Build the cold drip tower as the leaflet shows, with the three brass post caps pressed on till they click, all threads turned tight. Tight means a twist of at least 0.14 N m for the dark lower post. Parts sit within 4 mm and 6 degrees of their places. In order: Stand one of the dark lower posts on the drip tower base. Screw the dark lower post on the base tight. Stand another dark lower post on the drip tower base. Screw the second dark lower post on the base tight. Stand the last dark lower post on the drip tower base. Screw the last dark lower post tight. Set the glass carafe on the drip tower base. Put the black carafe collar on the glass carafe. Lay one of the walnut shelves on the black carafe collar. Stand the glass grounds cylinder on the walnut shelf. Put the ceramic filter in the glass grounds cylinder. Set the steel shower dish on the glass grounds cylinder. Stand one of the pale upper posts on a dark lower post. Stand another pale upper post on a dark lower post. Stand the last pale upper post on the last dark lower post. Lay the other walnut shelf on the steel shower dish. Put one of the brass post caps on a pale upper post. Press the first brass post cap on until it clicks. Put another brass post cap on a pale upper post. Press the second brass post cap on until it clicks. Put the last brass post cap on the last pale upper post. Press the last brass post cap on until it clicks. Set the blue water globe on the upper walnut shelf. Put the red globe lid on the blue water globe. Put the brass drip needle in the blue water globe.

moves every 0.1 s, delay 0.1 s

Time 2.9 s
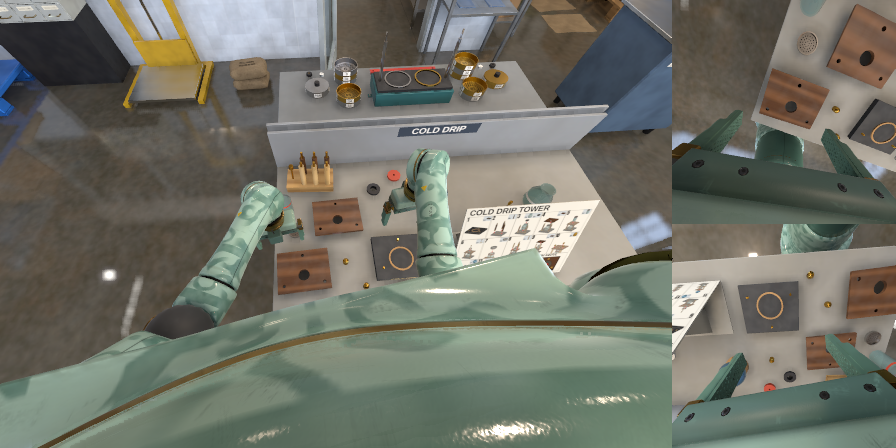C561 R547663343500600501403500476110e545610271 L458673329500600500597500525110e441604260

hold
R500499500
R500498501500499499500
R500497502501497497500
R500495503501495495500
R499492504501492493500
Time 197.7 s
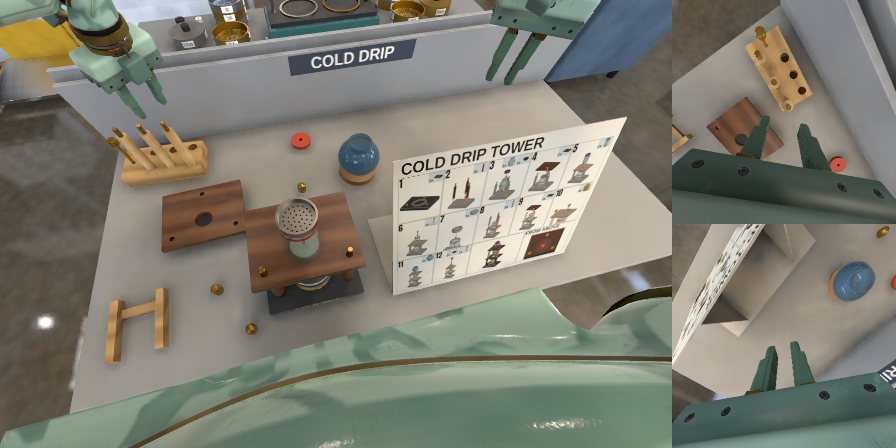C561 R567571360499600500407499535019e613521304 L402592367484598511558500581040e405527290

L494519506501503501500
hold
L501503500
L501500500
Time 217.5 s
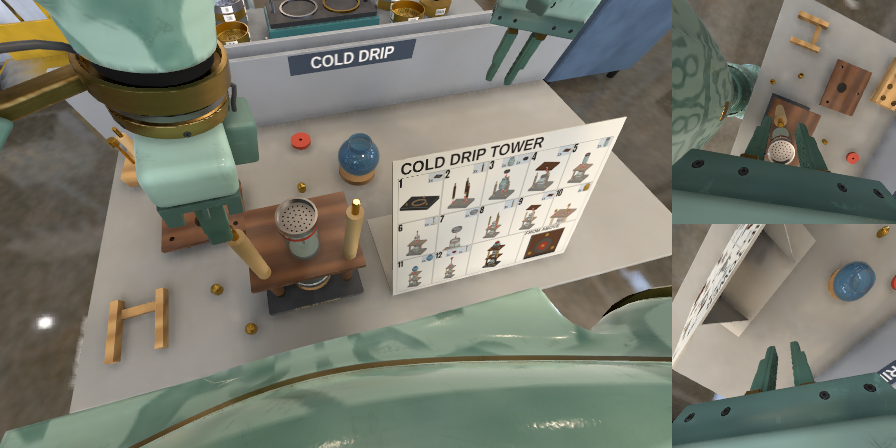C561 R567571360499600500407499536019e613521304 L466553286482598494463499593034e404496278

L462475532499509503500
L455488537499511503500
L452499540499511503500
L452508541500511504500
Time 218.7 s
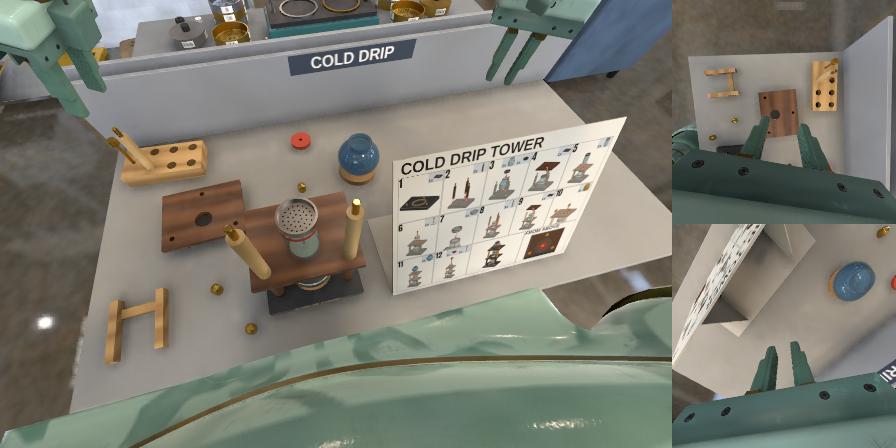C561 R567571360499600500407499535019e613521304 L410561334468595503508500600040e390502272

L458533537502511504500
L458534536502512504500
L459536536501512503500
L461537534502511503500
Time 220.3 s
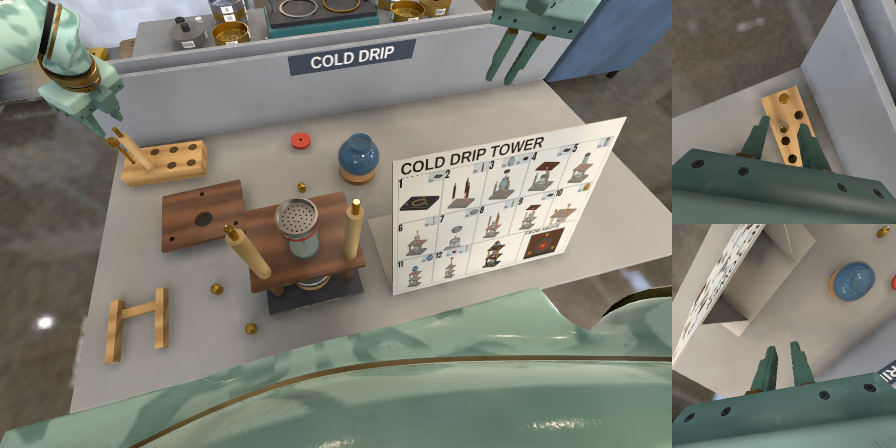C561 R567571360499600500407499535019e613521304 L376601365463591516538499593040e397534286

L501529499500500501500
L500527500
L500520500
L501513499501500500460
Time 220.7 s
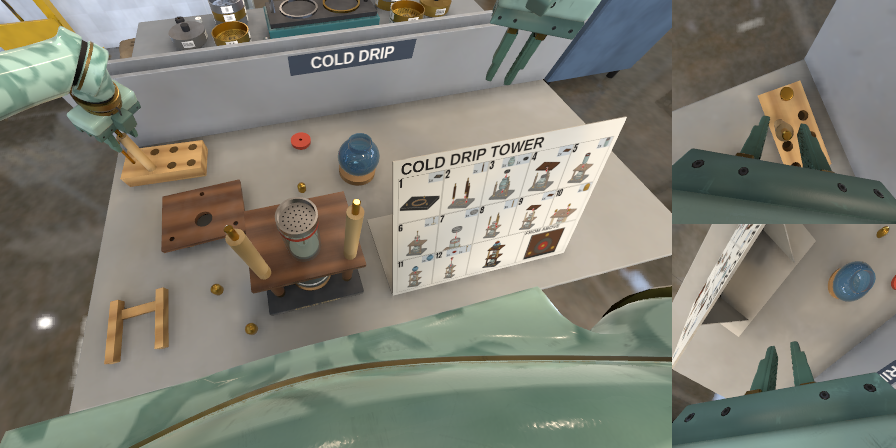C561 R567571360499600500407499535019e613521304 L376614365462591516538499593040e400541287

L500506499
hold
hold
L500499500
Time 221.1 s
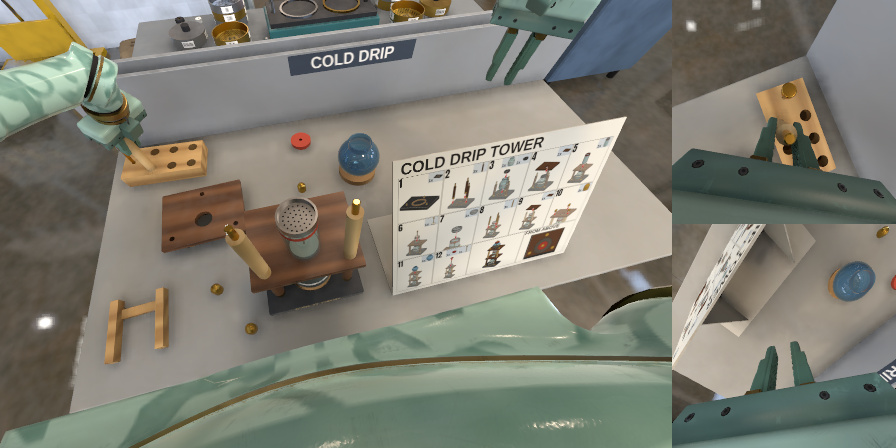C561 R567571360499600500407499535019e613521304 L376616365462591517538499593021e400542287

L500491500
L500481500
L500472499
L500466499
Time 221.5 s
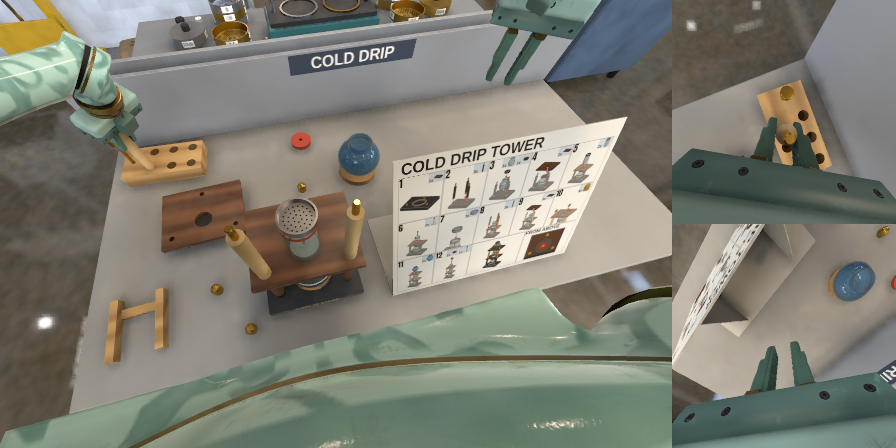C561 R567571360499600500407499536019e613521304 L376609365462591517538498593021e398537286

L502461498
L507458496
L520458490
L534460483
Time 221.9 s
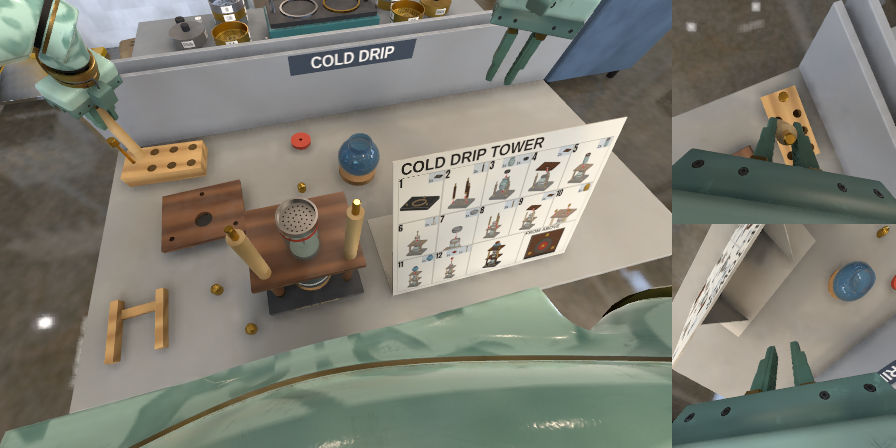C561 R567571360499600500407499536019e613521304 L380592363462591517538498592021e394525283

L543463478
L549467475499500499500
L552472474
L553475474e505479496
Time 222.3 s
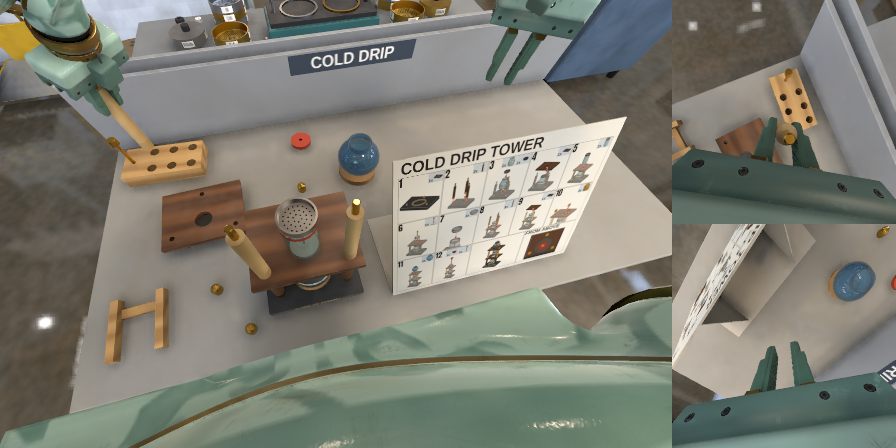C561 R567571360499600500407499536019e613521304 L400578353462591517538498592021e393511279

L554477473
L555478472
L556481472
L557483472
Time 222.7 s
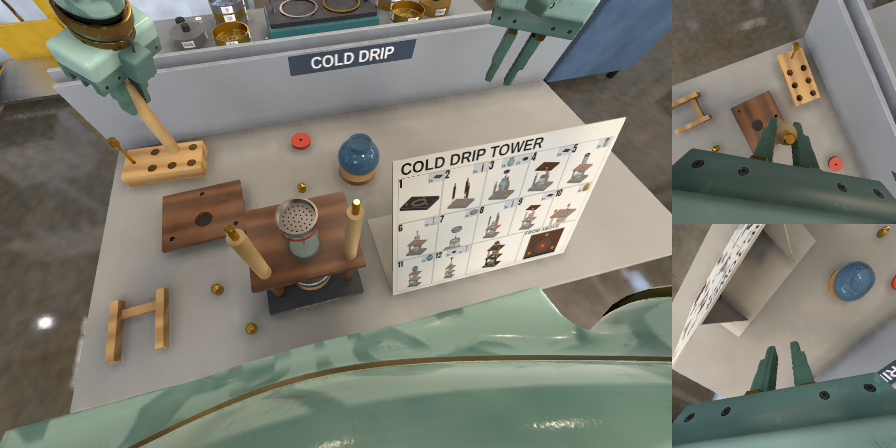C561 R567571360499600500407499535019e613521304 L423569342462591517538498592021e398503279

L557485472
L558486472
L559489471
L559492471499500499500
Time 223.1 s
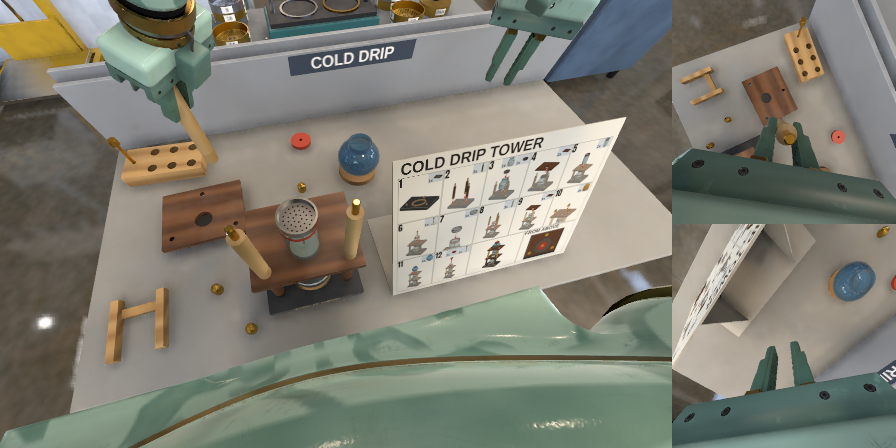C561 R567571360499600500407499535019e613521304 L448563330462591517538498592021e409497282

L558496471
L557500472
L551507475
L541512480e531511513
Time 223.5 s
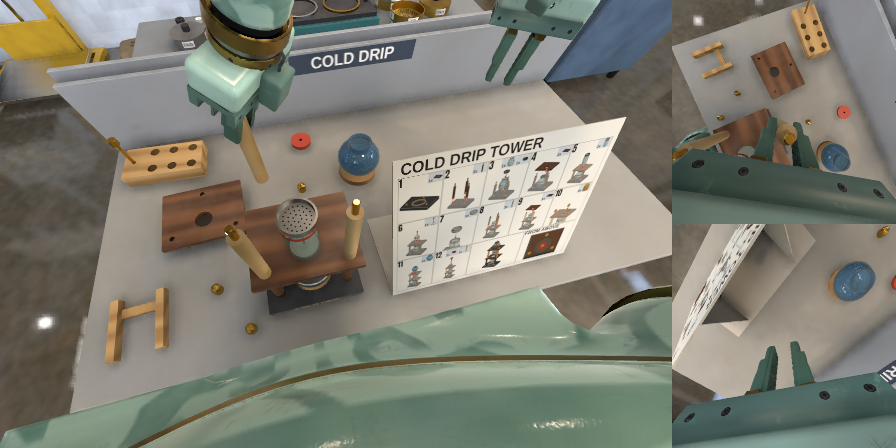C561 R567571360499600500407499535019e613521304 L471563318463591517538499593021e425496287

L526516487
L513515493
L505510497
hold
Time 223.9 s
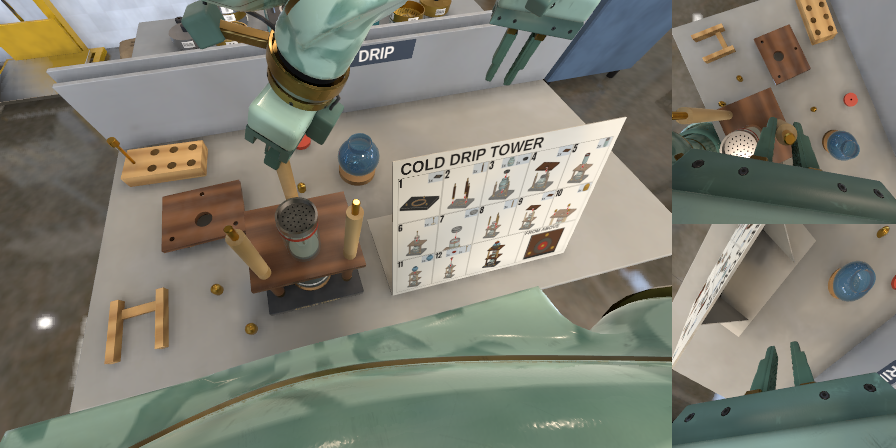C561 R567571360499600500407499535019e613521304 L478569315463591516538499593021e430500290

hold
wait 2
L500501499
L500503499500500501500
L500504499
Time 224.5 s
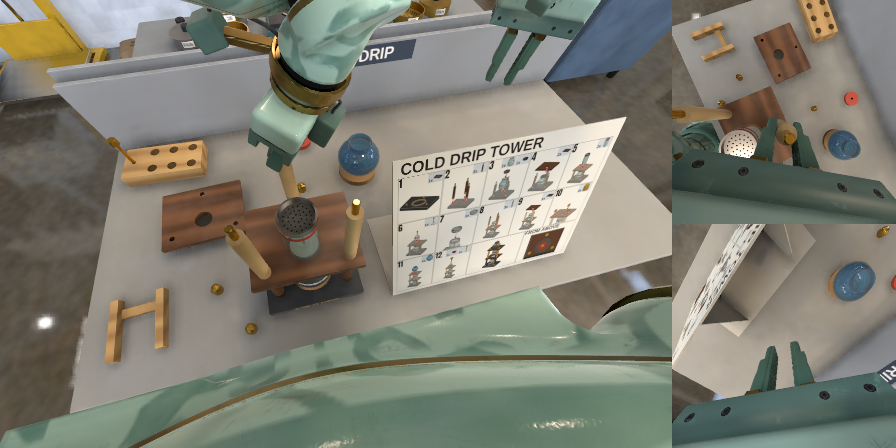C561 R567571360499600500407499536019e613521304 L478569315463592516538499592021e431500291

L500503500
L500503500
L500504499
L500504499
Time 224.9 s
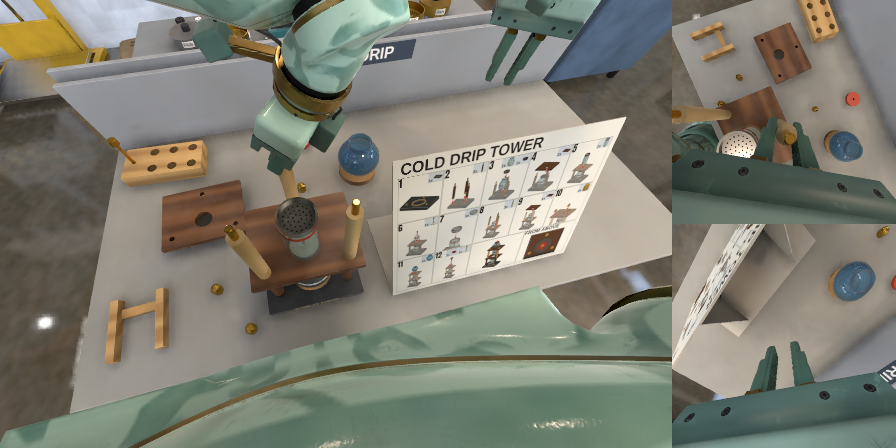C561 R567571360499600500407499536019e613521304 L478571315462591516538499593021e431501291

L500504500
L500504500
L500505499
L500505499
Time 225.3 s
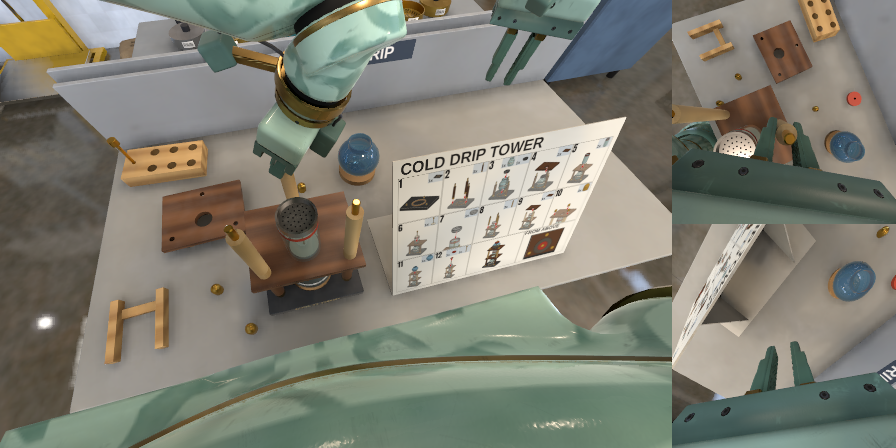C561 R567571360499600500407499535019e613521304 L478573315463591516538499592021e431503292

L500505499
L500504499
L500504499
L500505499
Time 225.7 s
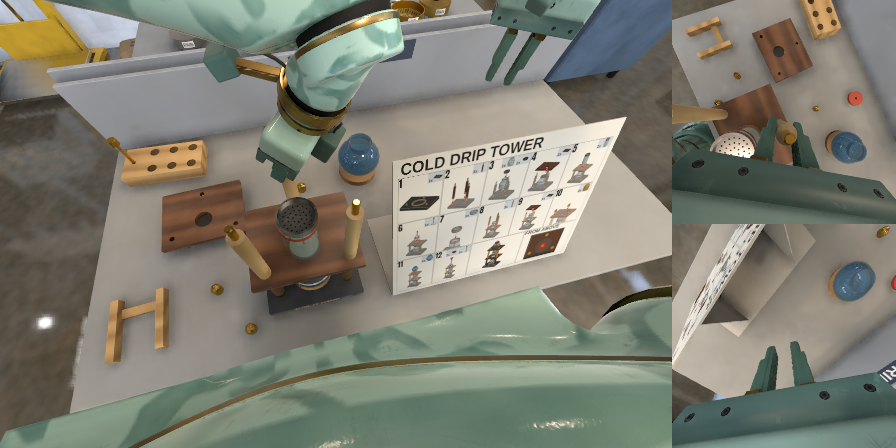C561 R567571360499600500407499535019e613521304 L478575315463591516538499593020e431504292

L500505499
L500505499
L500504499
hold
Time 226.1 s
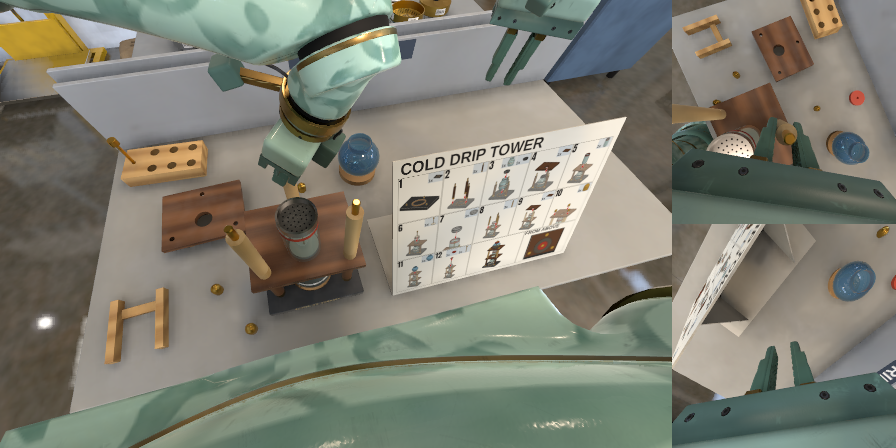C561 R567571360499600500407499535019e613521304 L479578315462591516538499592021e432505293

L500499499500500500500
hold
hold
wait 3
L500500499499500500513
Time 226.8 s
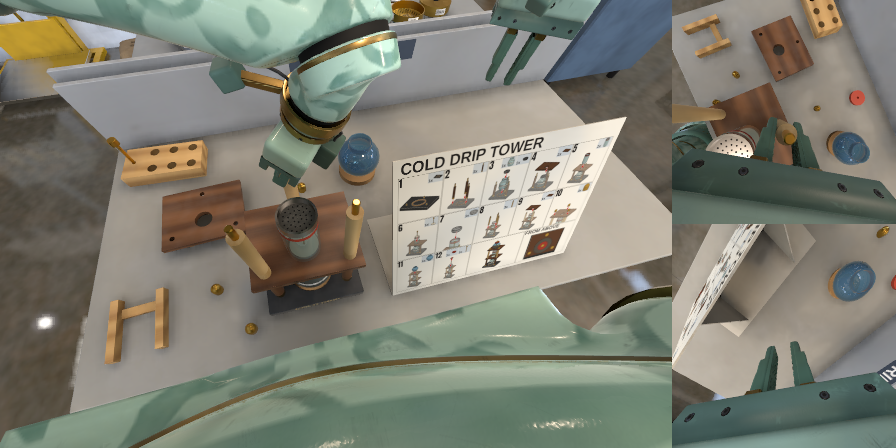C561 R567571360499600500407499535019e613521304 L479578315462591517538499592020e432505293

hold
hold
L499499499
hold
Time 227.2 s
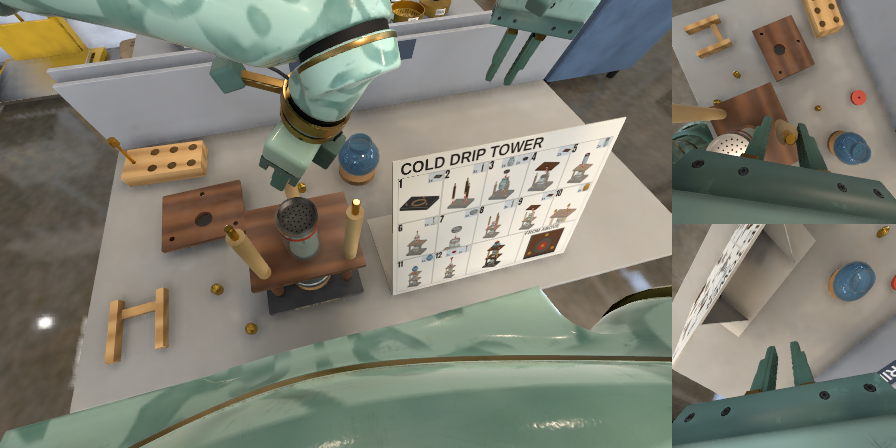C561 R567571360499600500407499535019e613521304 L478578315462591516538500592033e432505293

L500492499
L500481500
L500468500
L500458499
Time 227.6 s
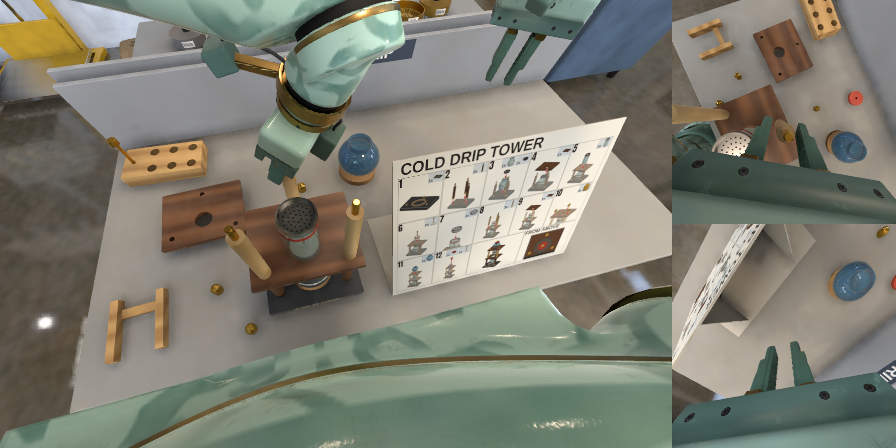C561 R567571360499600500407499535019e613521304 L478570315463591516538500592033e431500290

L498458500
L493467502
L485483505500491499500
L476499507499476498540
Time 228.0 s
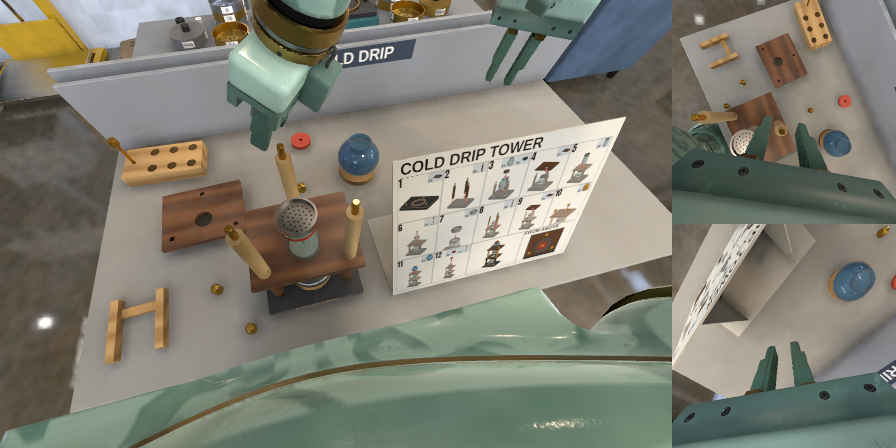C561 R567571360499600500407499535019e613521304 L475557316462592514534499594033e428492286

L469511509499464496540
L467519509500456495540e474525508
L468524508501452495519e471531508
L470527508501451496500e469534505
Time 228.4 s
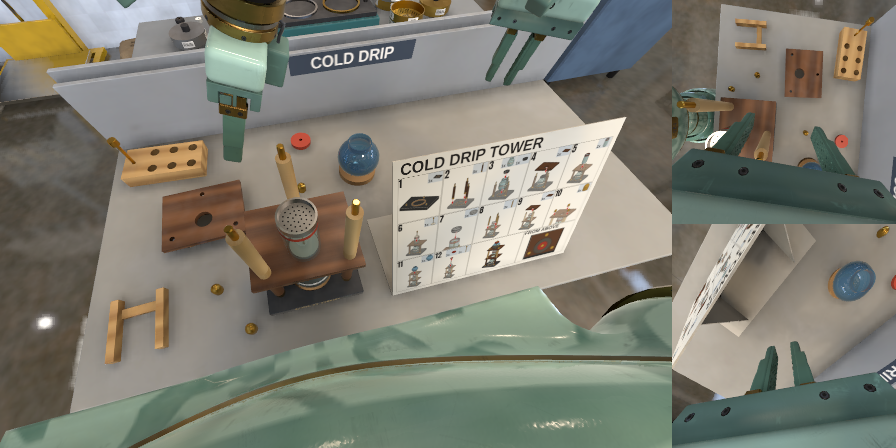C561 R567571360499600500407499535019e613521304 L462564320468594491472500596089e418502288

Re500501500 L472528509502451496500e469534502
L473529510504451496500
L474529510505451497500
L475530510505451498500
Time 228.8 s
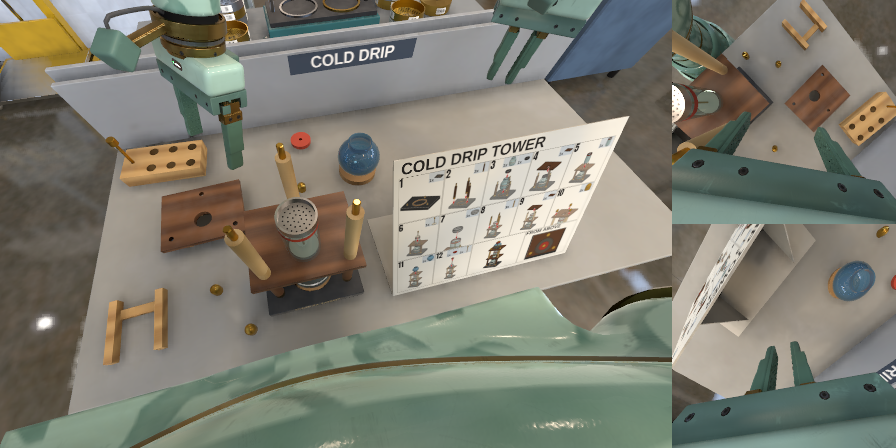C561 R567570360499600500407499535019e613520303 L450576324487597478415500552089e404516287

L475531511505451498500
L475532512506451499500
L475532512506450501500
L476533512506450502500
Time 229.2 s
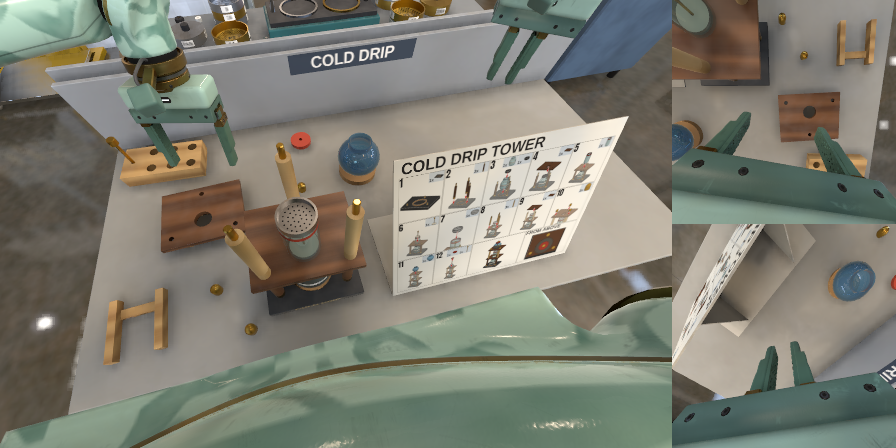C561 R567570360499600500407499535019e613520303 L439590329504598482402500480089e392531282

L476533512506451503500
L475534512505451503500
L475534512505451504500
L476535511504451505500e495529488
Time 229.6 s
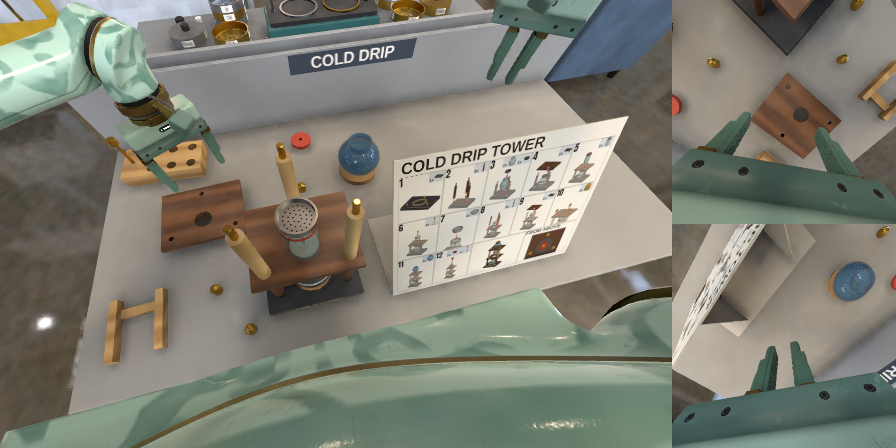C561 R567570360499600500407499535019e613520303 L428605335509599494441501419089e386543276

L477535510503451505500
L477536509502451506500
L480536508501456505500
L484534507500465504500
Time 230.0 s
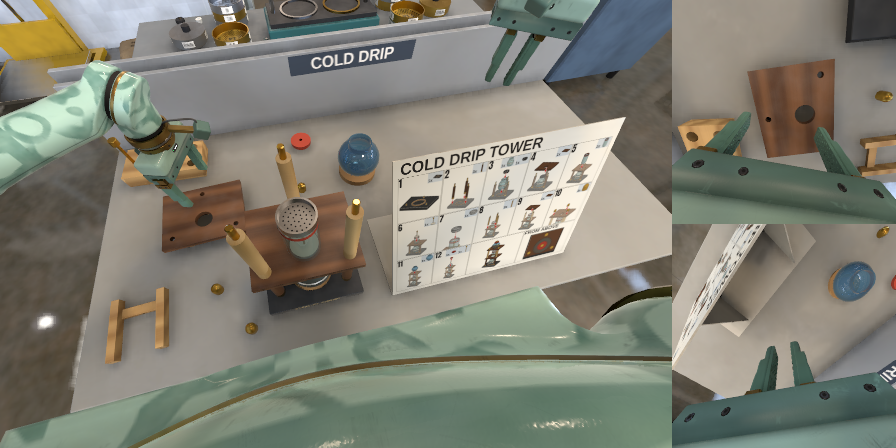C561 R567571360499600500407499536019e613521304 L419621339503600501508501400089e387555274

L489529504500478503500
L495522501500490502500
L498513500
L500505500
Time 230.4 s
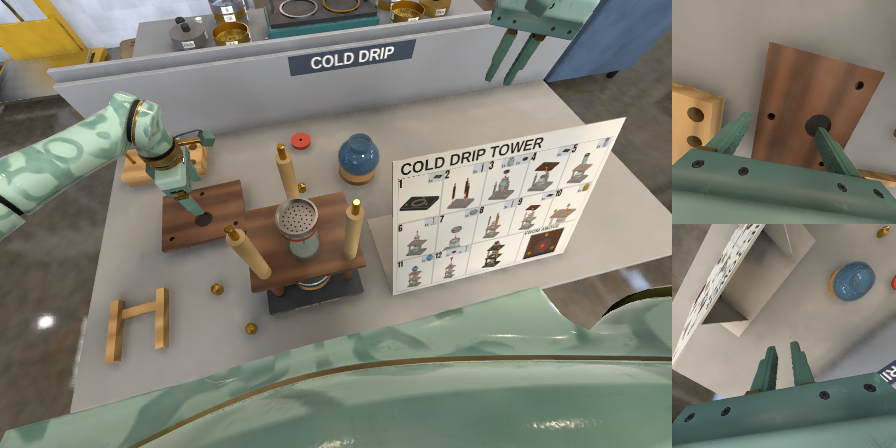C561 R567571360499600500407499535019e613520304 L415631340500600501528501404089e390561274

hold
hold
L500501500
L500507501
L500513501500500499500
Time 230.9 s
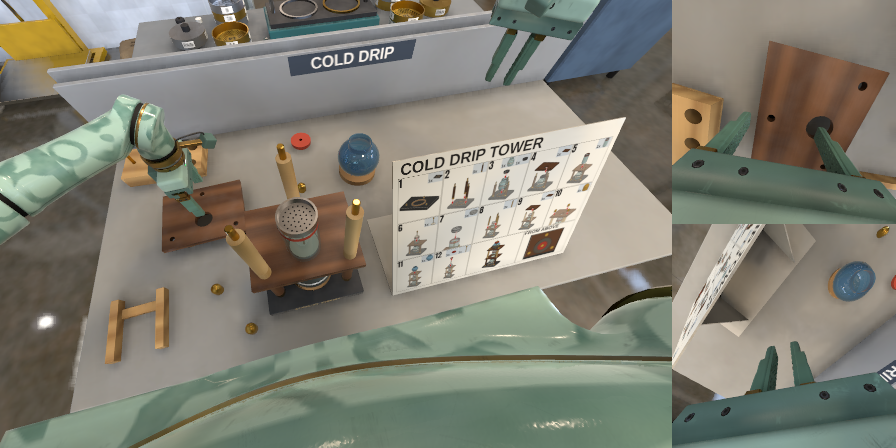C561 R567571360499600500407499536019e613520304 L415632341500600501528501404089e390561274

L500515500
L500513500500500500460
L500508500500500500460
L500502499500501500460
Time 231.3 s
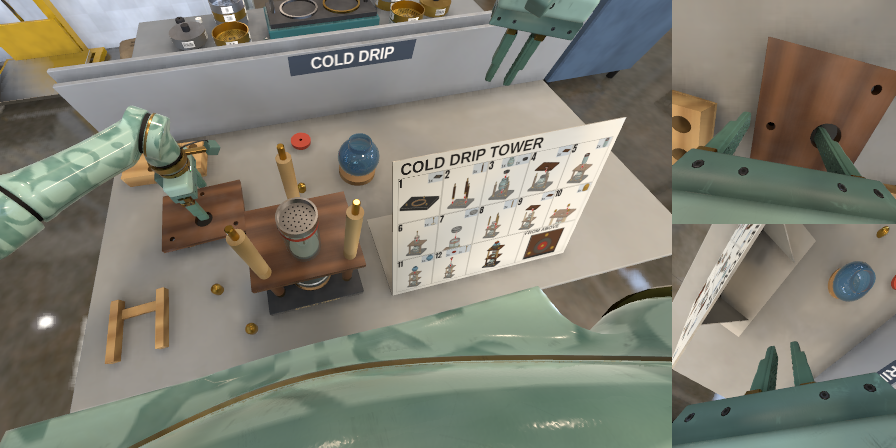C561 R567571360499600500407499535019e613520304 L415638341500600500528500404075e392564275

L500500499501500500490
L500498500501500500490
L500489500500500500490
L500475500
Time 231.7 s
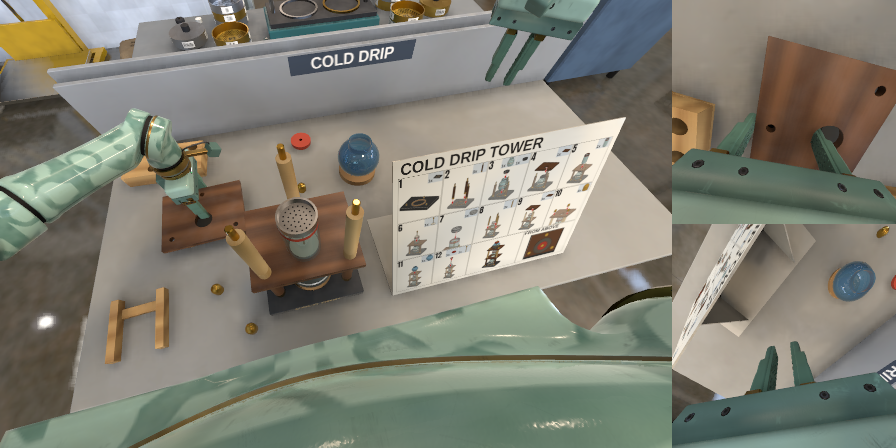C561 R567571360499600500407499536019e613520304 L415638341500600501528501404073e392563274

L502457499
L504443498
L507436496
L510435495500501500500
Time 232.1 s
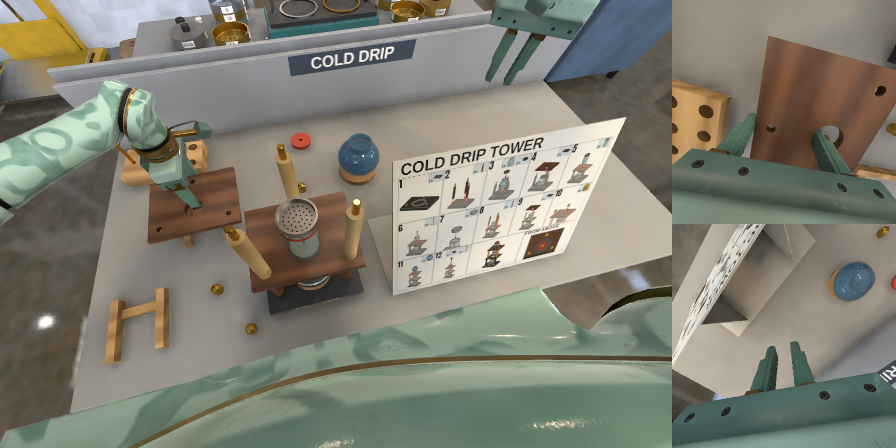C561 R567571360499600500407499535019e613520304 L416618340500600501528501404073e386552274

L514435493
L517435491
L520436490499501499500
L523438489
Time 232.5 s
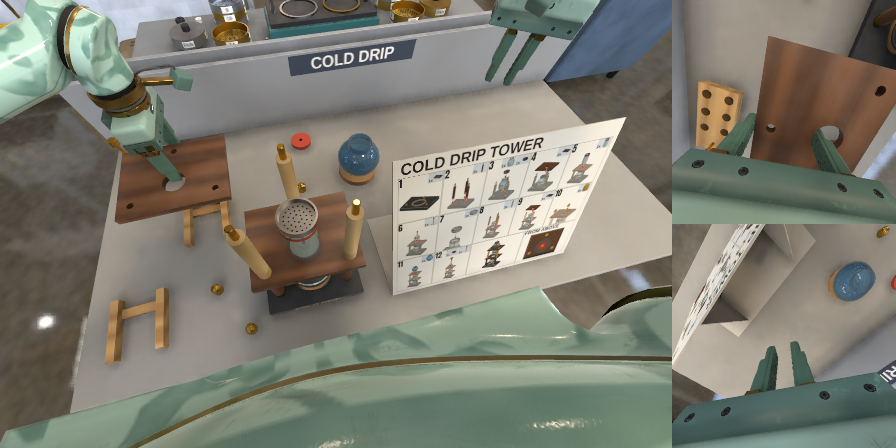C561 R567571360499600500407499536019e613520304 L422591337500600502527502404073e384538275

L528440487
L532442485
L536445483499501500500
L540449481
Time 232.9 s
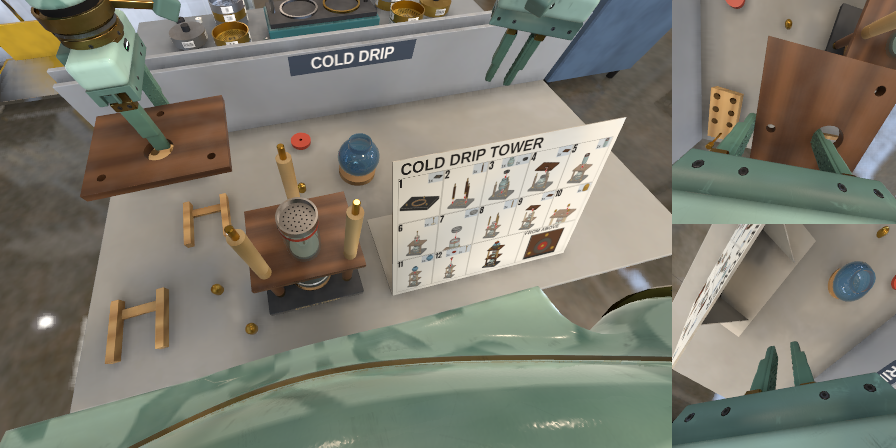C561 R567571360499600500407499535019e613520304 L434566332500600502526501403073e388525278

L544454479500501500500
L548459477
L552468475
L555478474499501500500
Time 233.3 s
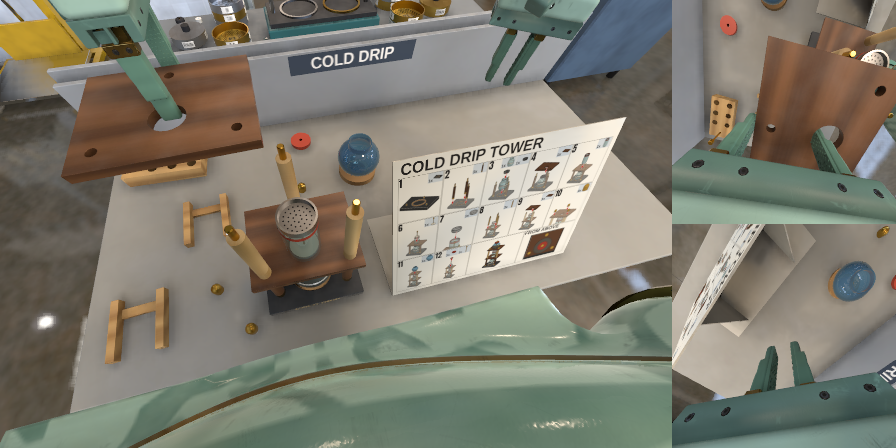C561 R567571360499600500407499535019e613520304 L454548323500600502525502403073e399514284

L555492474
L551506476
L538522481500501499500
L525532488
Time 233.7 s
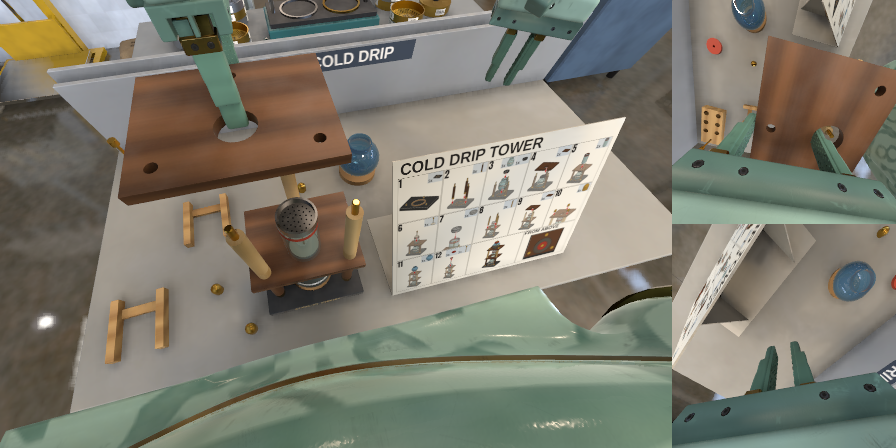C561 R567571360499600500407499536019e612520304 L476547312499600501524502403073e411516291

L512530493
L505521497
L501511498
L500503499
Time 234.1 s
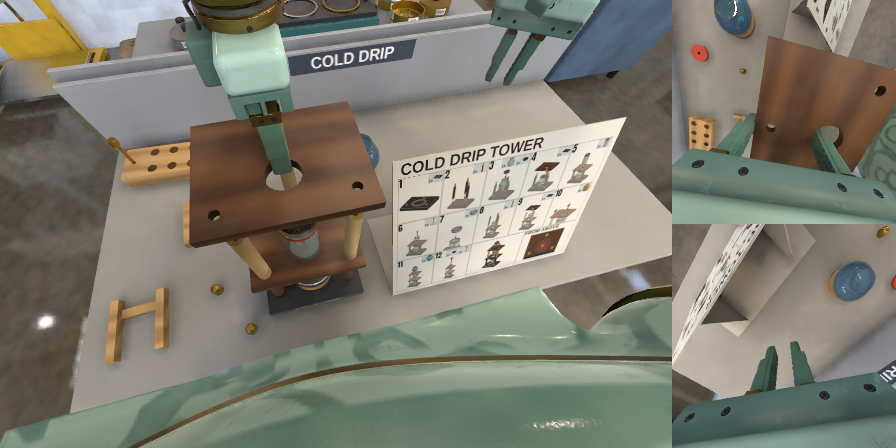C561 R567571360499600500407499535019e613520304 L481558310500600502524501403073e413524293

hold
hold
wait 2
L500500499499500500500
L500501500
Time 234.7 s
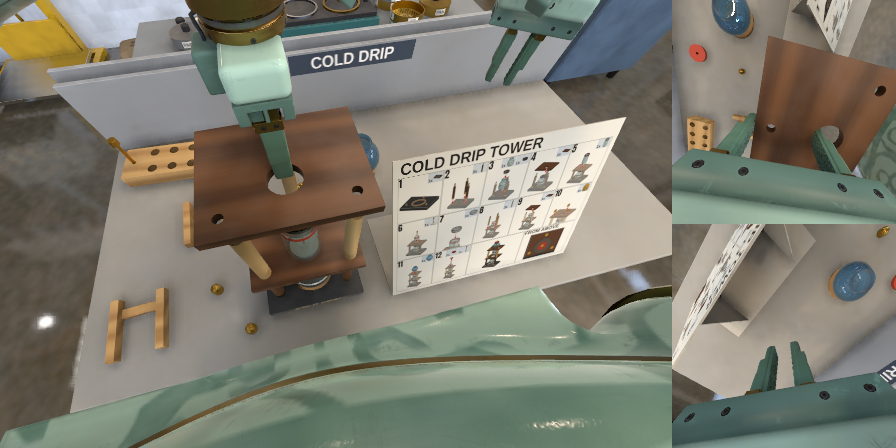C561 R567571360499600500407499536019e613520304 L481559310500600501524501403073e413524293

L500503500
L500503500
L500503500499500500500
L500502500
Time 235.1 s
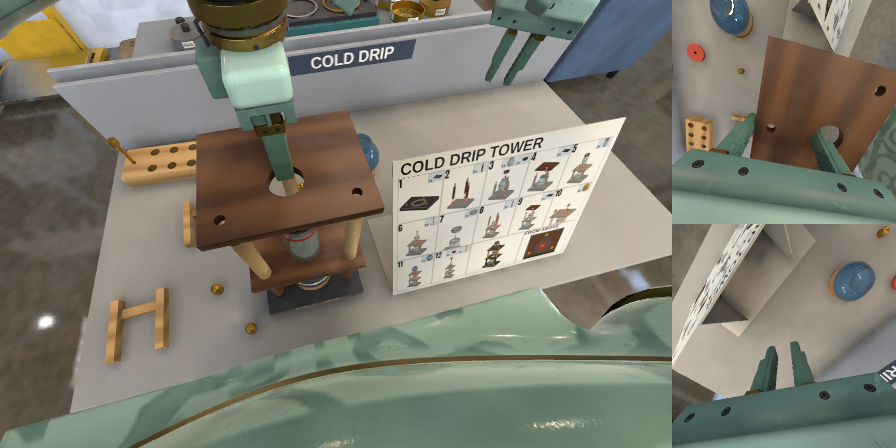C561 R567571360499600500407499535019e613520304 L481561311500600500524500403073e413525293

L501503499
L500504499
L500504499
L500504499e500508501
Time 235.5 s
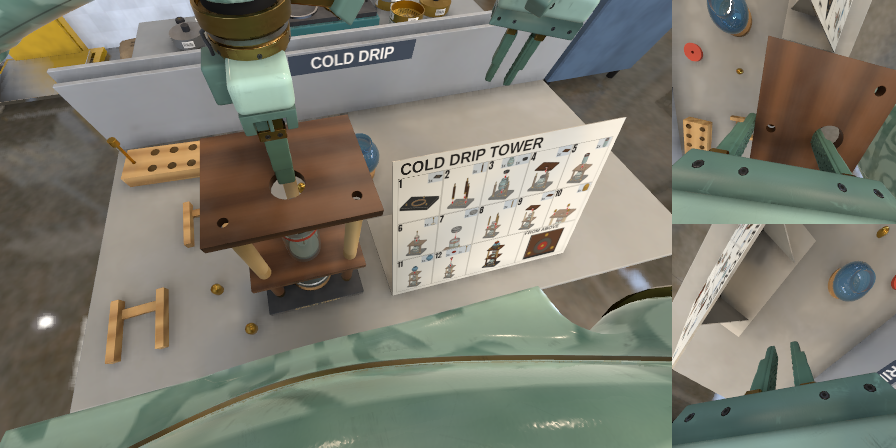C561 R567571360499600500407499535019e613520304 L481563311500600500524500403073e413526293

L500505499
L500505500
L500504500
L500504499
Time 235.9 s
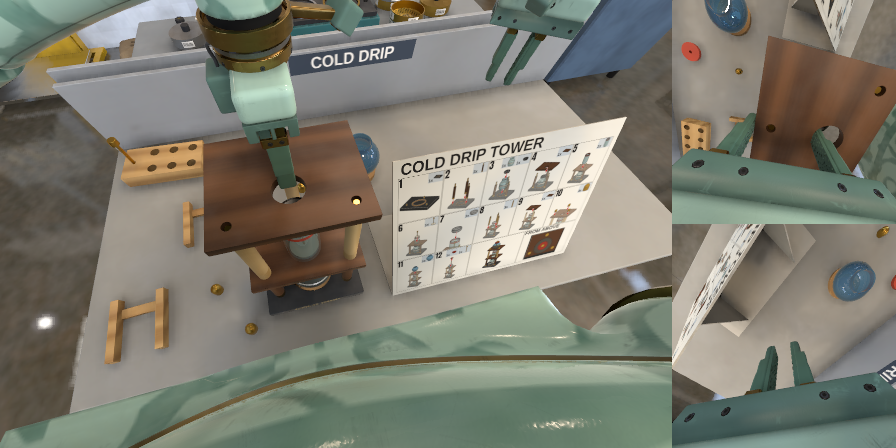C561 R567571360499600500407499535019e613520304 L481565311500600500524500403073e413529294

L500505499
L500505499
L500505499
L500504499
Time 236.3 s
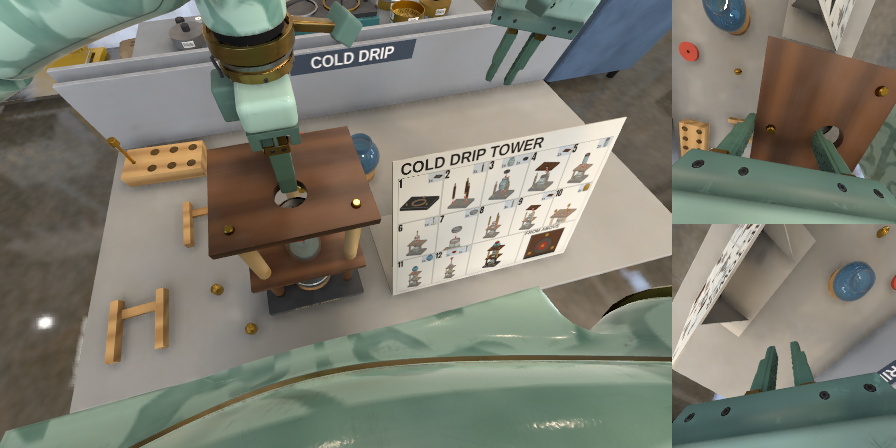C561 R567571360499600500407499535019e613520304 L481567311500600500524500403073e413531294

L500503499
hold
hold
L500499500
hold
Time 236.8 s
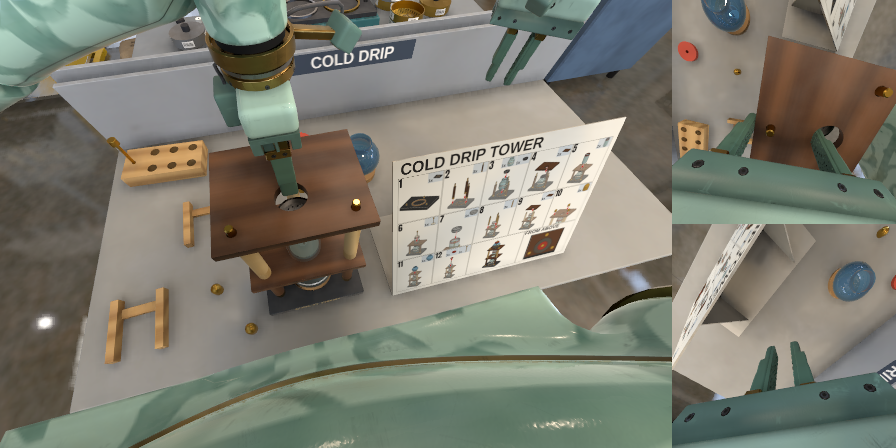C561 R567571360499600500407499536019e613520304 L481568311500600500524500403073e413531294

L500499499
hold
L500500499500500500513
hold
hold
